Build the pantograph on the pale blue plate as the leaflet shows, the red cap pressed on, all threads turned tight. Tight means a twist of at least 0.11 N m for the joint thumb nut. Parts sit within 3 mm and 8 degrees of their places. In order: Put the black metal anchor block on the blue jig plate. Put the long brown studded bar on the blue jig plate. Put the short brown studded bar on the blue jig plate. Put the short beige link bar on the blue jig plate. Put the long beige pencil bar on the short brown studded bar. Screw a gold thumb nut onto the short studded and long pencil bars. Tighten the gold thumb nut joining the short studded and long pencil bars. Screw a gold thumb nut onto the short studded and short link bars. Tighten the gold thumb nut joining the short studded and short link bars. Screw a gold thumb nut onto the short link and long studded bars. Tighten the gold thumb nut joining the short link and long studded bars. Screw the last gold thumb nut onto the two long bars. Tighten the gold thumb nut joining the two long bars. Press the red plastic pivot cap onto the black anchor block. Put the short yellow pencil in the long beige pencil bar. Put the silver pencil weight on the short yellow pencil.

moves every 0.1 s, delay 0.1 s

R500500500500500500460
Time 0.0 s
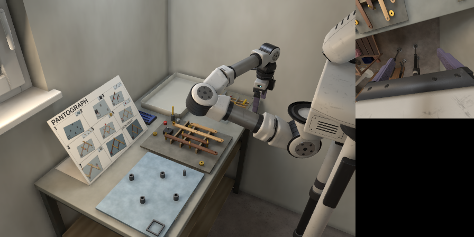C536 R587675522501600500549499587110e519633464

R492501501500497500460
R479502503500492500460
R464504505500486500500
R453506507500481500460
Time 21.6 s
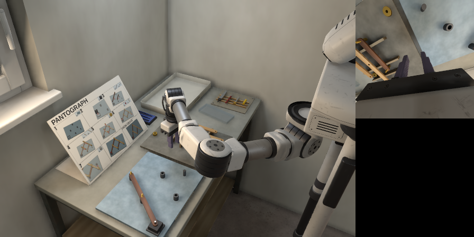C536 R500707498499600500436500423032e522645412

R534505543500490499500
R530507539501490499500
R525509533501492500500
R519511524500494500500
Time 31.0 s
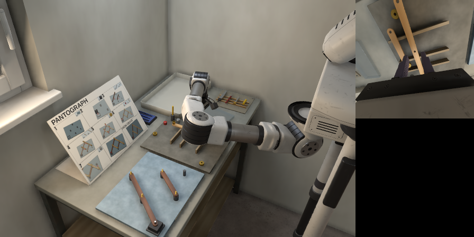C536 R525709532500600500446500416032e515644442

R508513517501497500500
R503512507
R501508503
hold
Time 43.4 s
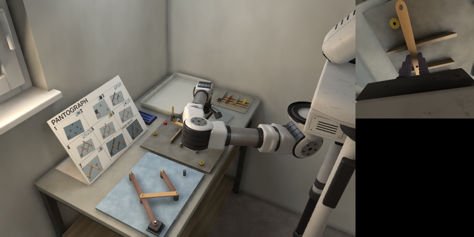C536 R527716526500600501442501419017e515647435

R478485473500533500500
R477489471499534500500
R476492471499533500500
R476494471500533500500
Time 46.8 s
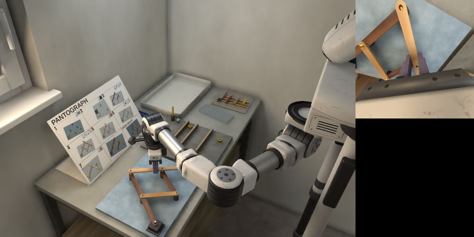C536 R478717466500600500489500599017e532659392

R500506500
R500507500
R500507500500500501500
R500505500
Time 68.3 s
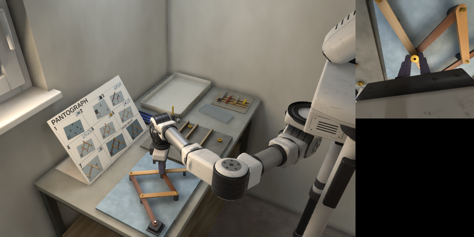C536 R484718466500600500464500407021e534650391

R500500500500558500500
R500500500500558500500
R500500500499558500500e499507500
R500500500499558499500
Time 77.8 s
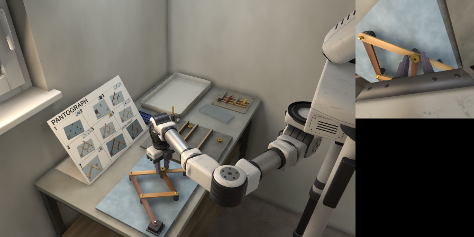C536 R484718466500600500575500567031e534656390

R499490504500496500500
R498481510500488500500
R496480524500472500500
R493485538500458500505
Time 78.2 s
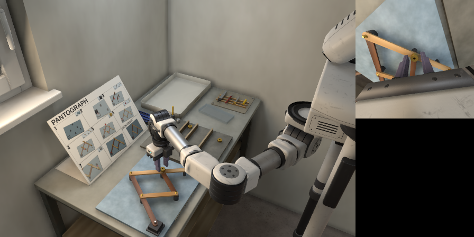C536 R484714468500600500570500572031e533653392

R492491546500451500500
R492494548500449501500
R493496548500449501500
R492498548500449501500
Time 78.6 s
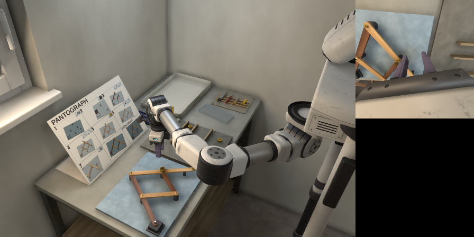C536 R481709485500600499511501599036e524649406

R491501547500449500500
R492502548501449501500
R492504548501449501500e489504542
R492505547500449501500
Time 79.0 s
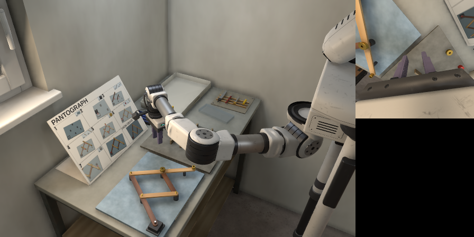C536 R477709508501600500435500576036e516648429

R492508546500450501500
R492510544501451501500
R494514537501456501500
R495516529501464501500
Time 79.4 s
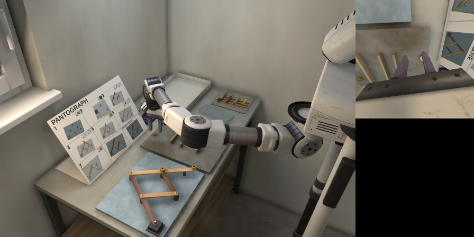C536 R474713527501600500401501514036e514651447

R497517517500477501500
R498516508500489500500
R499511502500496500500
R500506501
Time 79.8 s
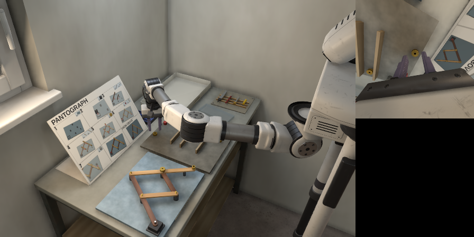C536 R473720533501600500401501485036e514654453

R500502500
hold
hold
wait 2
R500505500501500500500
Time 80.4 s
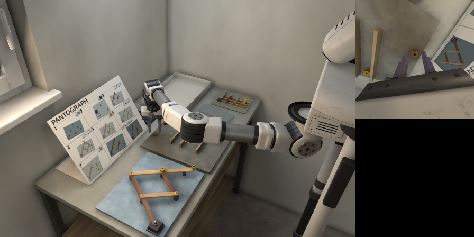C536 R473721533500600500401500485036e514654453

R500510500
R500514500
R500514501
R500510500
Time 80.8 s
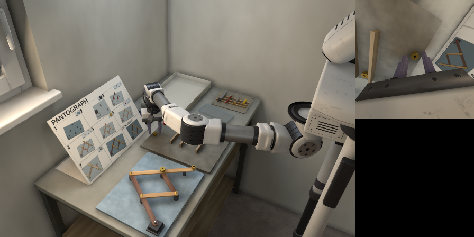C536 R473724533500600501401501485036e514656452

R500505500
hold
hold
R500500500500500501492
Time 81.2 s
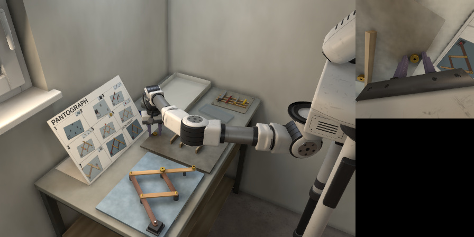C536 R473727533500600501401501485036e514657452

hold
hold
hold
R500500500500501500492
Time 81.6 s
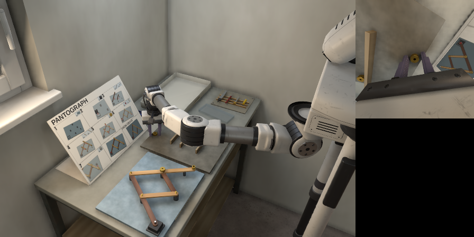C536 R473727533499600501401500485027e514657452

hold
R500500500500500500492
hold
R500500500500500500492
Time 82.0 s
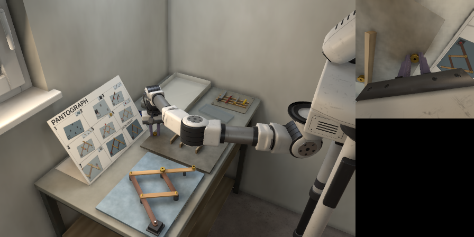C536 R473727533499600501401500485021e514657452

hold
hold
R501487497500493500500
R502475491500484500500
R506468477500470500500
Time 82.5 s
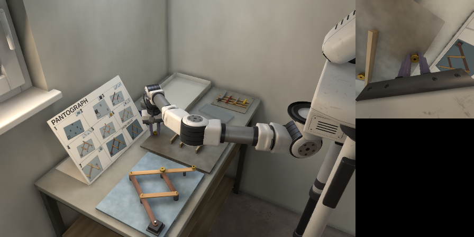C536 R473724533499600501402500479021e514656452

R509470463500458500500
R512476453500451500500
R514482449500450499500
R514487448500450499500
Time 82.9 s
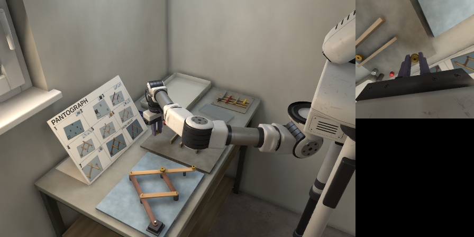C536 R478712514499600501438500422021e516645431

R514489447500450499500
R514492446500449499500
R515494446500449499500
R514495446500450499500
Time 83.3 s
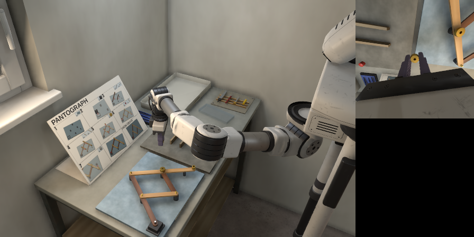C536 R483708495499600501497501400021e522639416

R514496446499450499500
R514498446500450500500e530486460
R515500447500450500500e531500457
R515501447500450500500e532504459
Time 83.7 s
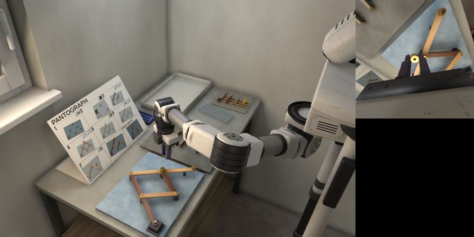C536 R489707473499600500563501423021e533632398

R514502447500450499500e535498464
R513503449500451499500e537490469
R513505452500454500500e536490474
R512507458500460500500
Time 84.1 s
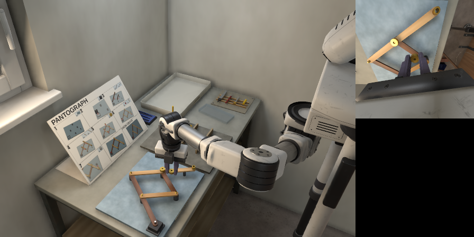C536 R494708451500600501599501483021e548631382

R509510466500467500500
R506512478500479499500
R503513489500489499500
R501510496
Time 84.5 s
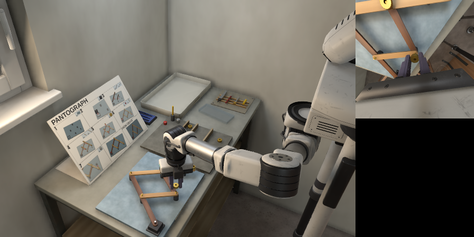C536 R498713438500600501597500525021e559630375

R500505499
hold
hold
R500500500
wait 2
R500502499499500501500
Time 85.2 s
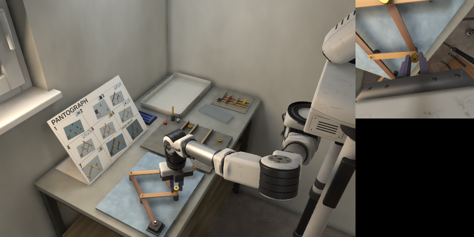C536 R498714438500600501597500525021e559630375

R499504499
R499504500
R500503500
R500503500
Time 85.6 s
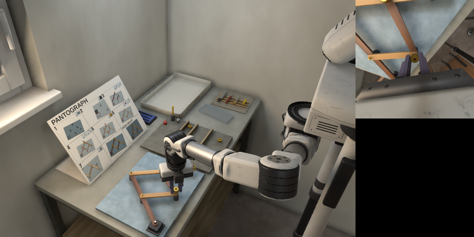C536 R498716438499600500597501525021e558631375

R500503500
R500504500
R500504500
R500503500
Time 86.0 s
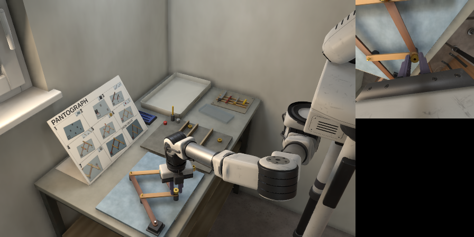C536 R498717438499600500597501525021e558631375

hold
hold
R500501500499520500500
R500501500499540500500
R500501500500552499500
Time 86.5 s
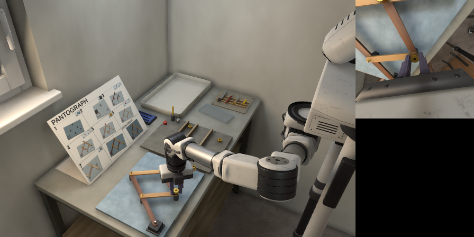C536 R498718438499600499600501507021e558633375

R500501500500555499500
R500501500500557499500e500514495
R500501500500558500500
R500501500500557499500
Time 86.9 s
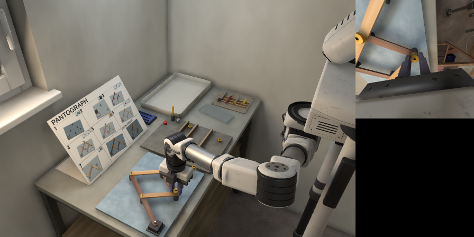C536 R498718438499600499582500442021e558636373

R500501500500557499500
R500501500500557499500
R500501500500557500500
R500501500500557500500
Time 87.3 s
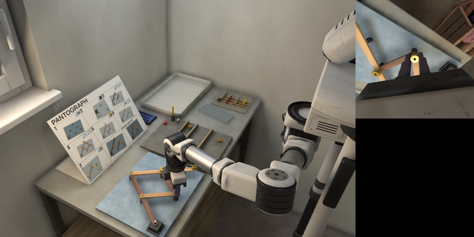C536 R498718438499600500503500400020e558641372

R500501500500557499500
R500501500499557499500
R500501500499557499500
R500501500500557499500e500510498
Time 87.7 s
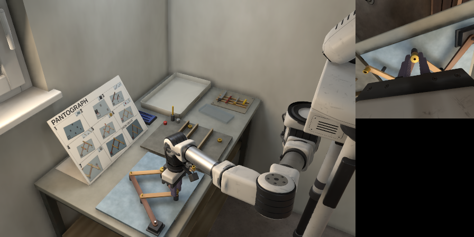C536 R498718438499600499437499423020e558643372

R500501500500557499500
R500500500500557499504
R500500500500557499500
R500500500500557499500
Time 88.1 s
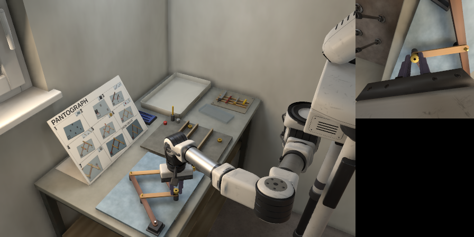C536 R498718438499600499400499494020e558646371

R499500500500557499500
R500500500500557499500
R500500500500557499500
R500500500500557500500
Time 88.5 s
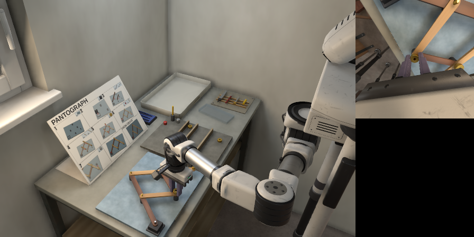C536 R498718438499600500435500576020e558649370

R500500500499557500500
R500500500499557499500
R500500500499556499510
R500500500500552499508
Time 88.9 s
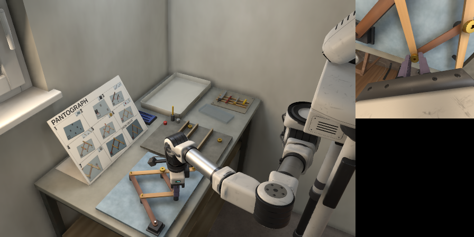C536 R498718438499600499500501600020e558650370

R500500500500542500500
R500500500500507500500e500505499
R500500500500471500500
R499501500500450501500
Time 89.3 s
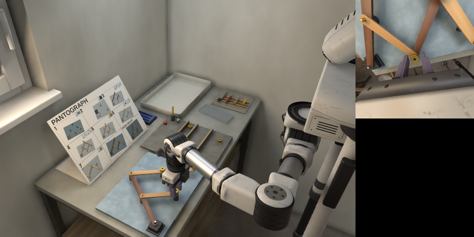C536 R498718438499600500542501591028e558651370

R500501500500444501500
R500500500500442501500
R500499500500442500500
R500500500501442500500
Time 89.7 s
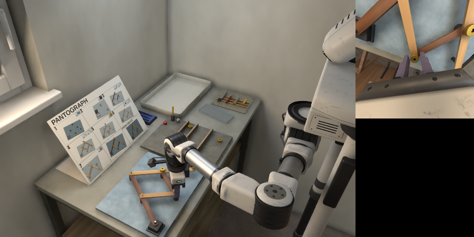C536 R498718438499600499465501594028e558649370

R500500500501442501500
R500500500500442501500
R500500500500442501500
R500500500500442501500
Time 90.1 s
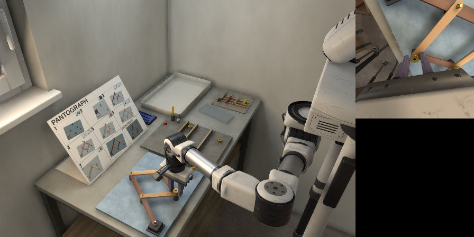C536 R498718438499600499407500537028e558647371

R501500500501442501500
R500500500501442501500
R500500499500442500500
R500500500500442500500
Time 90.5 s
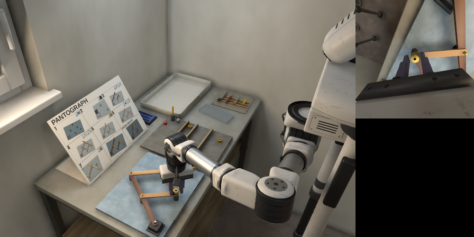C536 R498718438499600499410499456028e558644371

R500500500500442501500e500496501
R500500500500442501500
R500500500500442501500
R500500500501442501500
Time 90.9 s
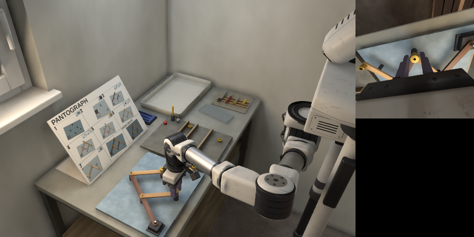C536 R498718438499600499473499404028e558642372

R500500500501443501500
R500500500500442501500
R500500500500442500500
R500500500500442500500
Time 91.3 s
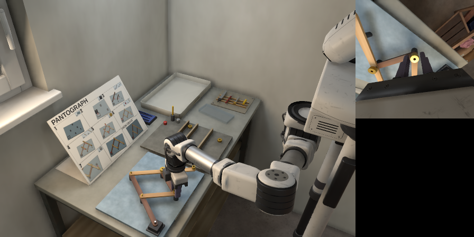C536 R498718438499600499544500410028e558639372

R500500500500443501492
R500500500500447501500
R500500500500458500500
R500500500500492500500e500501500
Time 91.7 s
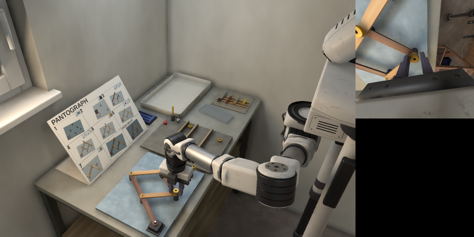C536 R498718438499600499597501477027e558634374

R500500500500528500492
R500500500500550500500
R500500500500557499500
R500500500500558499500
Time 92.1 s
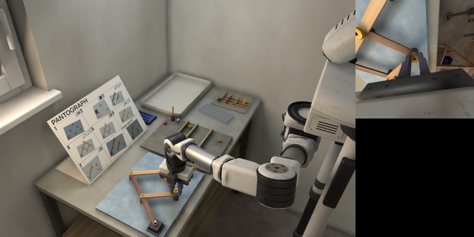C536 R498718438499600499586501449020e558636373

R500500500500558499500
R500500500499558499500e500512496
R500500500499558499500
R500500500500558499500
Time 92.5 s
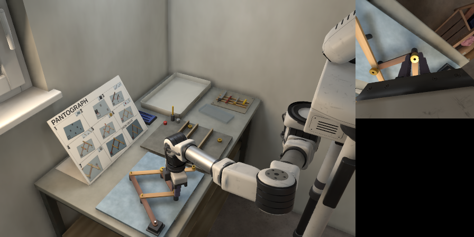C536 R498718438499600499520500402020e558640372

R500500500500558499500
R500500500500558499500
R500500500499558499500
R500500500499558499500
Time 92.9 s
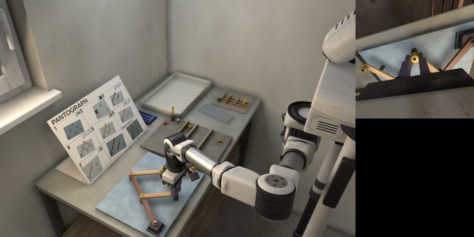C536 R498718438499600500441499419020e558644371

R500500500500558499500
R500500499500558499500
R500500499500558499500
R500500500499558500500
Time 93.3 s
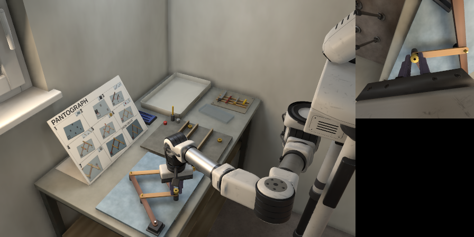C536 R498718438499600500400499500020e558647371

R500500500499558500500
R500500500499558499500e499509499
R500500500500558499500
R500500499500558499500
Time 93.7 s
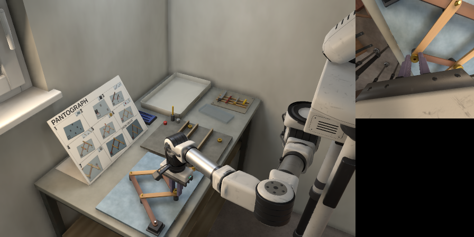C536 R498718438499600499426499567020e558649370

R500500500499558499500
R499500500499558499500
R499500500499557499510
R499500500499553500508
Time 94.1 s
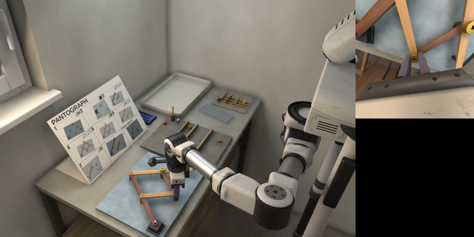C536 R498718438499600500499500600020e558651370

R500500500499546500500
R500500500500528500500
R500500500500511500500
hold
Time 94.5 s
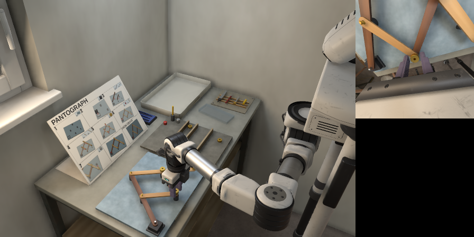C536 R498718438499600500558501581030e558652370

hold
hold
hold
R500500500500479500500
R500500500500459500500
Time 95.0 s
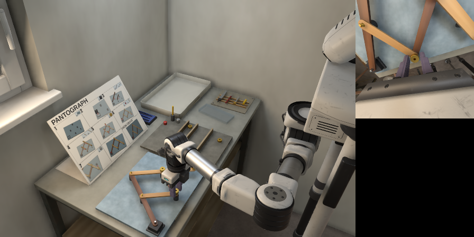C536 R498718438499600500559501580028e558652370

R500500500500447500500
R500500500500444501500
R500500500500442501500e500499500
R500500500501442501500
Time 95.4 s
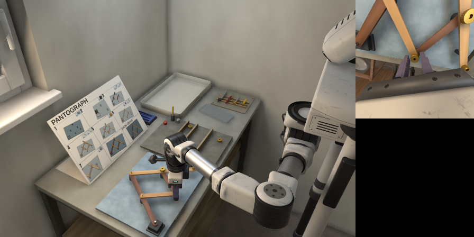C536 R498718438499600499485501599028e558650370

R499500500501442501500
R500500499500442500500
R500500500500442500500
R500500500500442501500
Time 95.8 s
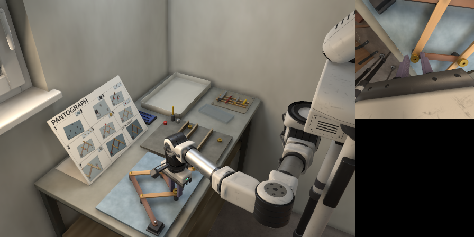C536 R498718438500600499417500555028e558648371

R500500500500442501500
R500500500501442501500
R500500500501442501500
R500500500500442501500
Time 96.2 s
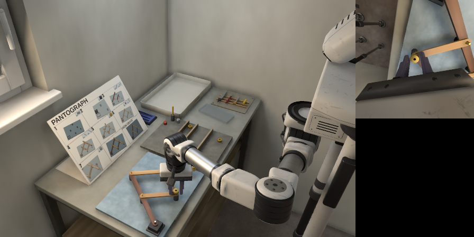C536 R498718438499600499401499485028e558646371

R500500500500442501500
R500500500500442501500e500497501
R501500500501442501500
R500500500501442501500
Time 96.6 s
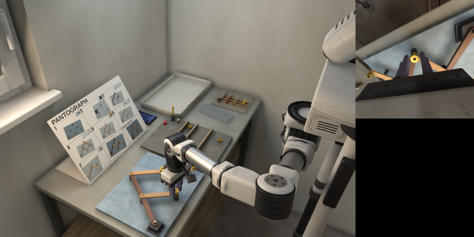C536 R498718438499600499453499412028e558643371

R500500500500442500500
R500500500500442500500
R500500500500442501500
R500500500500442501500
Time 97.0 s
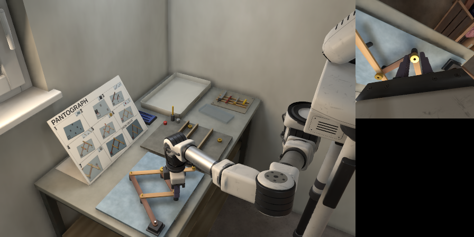C536 R498718438499600499534500406028e558640372

R500500500500442501500
R500500500500443501492
R500500500501447501500
R500500500501458500500e500496501
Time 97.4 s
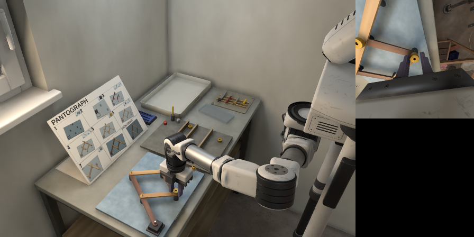C536 R498718438499600499588500453028e558636373

R500500500500492500500
R500500500500529500492
R500500500500550499500
R500500500499556499492
